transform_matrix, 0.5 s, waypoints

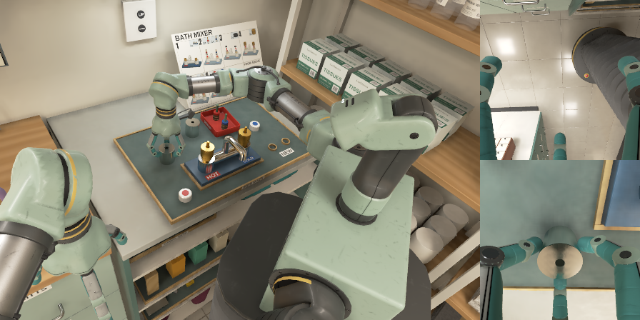R 572 -263 58, 0 0 -100, -55 83 0, 49, tips 0 -32 146, 28 16 147, -28 17 147. L 379 248 270, 0 0 -100, 0 -100 0, 142, tips 0 82 147, 71 -41 147, -71 -41 147. Base. Camera 115 401 818, 21 -69 -69, -90 -42 14
right matrix: -0.833 -0.553 0.000 0.572 -0.553 0.833 0.001 -0.263 -0.001 0.000 -1.000 0.058; gripper: 0.049; thumb: 0.000 -0.032 0.146; index: 0.028 0.016 0.147; middle: -0.028 0.017 0.147
left matrix: 1.000 0.000 -0.001 0.379 0.000 -1.000 0.000 0.248 -0.001 0.000 -1.000 0.270; gripper: 0.142; thumb: 0.000 0.082 0.147; index: 0.071 -0.041 0.147; middle: -0.071 -0.041 0.147
base: 0.000 0.000 0.000

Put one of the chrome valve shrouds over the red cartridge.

right matrix: -0.816 -0.578 -0.002 0.562 -0.578 0.816 0.000 -0.264 0.001 0.001 -1.000 0.098; gripper: 0.031; thumb: 0.000 -0.015 0.141; index: 0.006 0.004 0.137; middle: -0.007 0.004 0.138
